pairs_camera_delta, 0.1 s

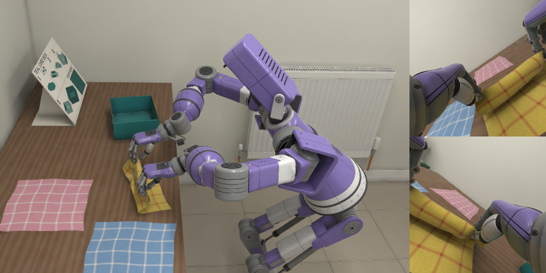R -266 86 1656, -46 81 37, -84 -27 -47, 0, tips 15 36 125, 21 48 125, 8 50 126, -13 47 122. L -211 180 1499, -47 78 41, 87 32 39, 0, tips 13 -43 123, 21 -45 124, 2 -50 126, -12 -46 121. Base. Camera 1051, 6 -84 -54

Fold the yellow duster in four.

R: position x=+9 y=+7 z=+7 rotation rx=-0.5 ry=-1.3 rz=+1.0 thumb thumb_x=+4 thumb_y=+36 thumb_z=-17 index index_x=-2 index_y=-19 index_z=-10 middle middle_x=-4 middle_y=-11 middle_z=-6 ring ring_x=+0 ring_y=+1 ring_z=+0 | L: position x=+12 y=+8 z=+7 rotation rx=-0.7 ry=-1.9 rz=+1.0 grip=+1 thumb thumb_x=+7 thumb_y=-29 thumb_z=-15 index index_x=-3 index_y=+17 index_z=-9 middle middle_x=+3 middle_y=+11 middle_z=-6 | base forward=+0 left=+0 turn_left=+0.0
